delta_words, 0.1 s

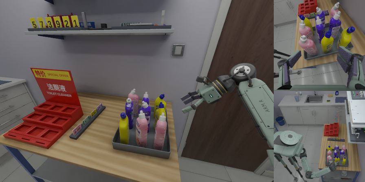R 234 299 424, -68 71 20, 39 12 91, 106. Base. Camera 558, 0 46 89, 100 0 0

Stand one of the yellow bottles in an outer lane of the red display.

R left 6 away 28 tipaway 4 ccw 8 tipleft 3 B500500500
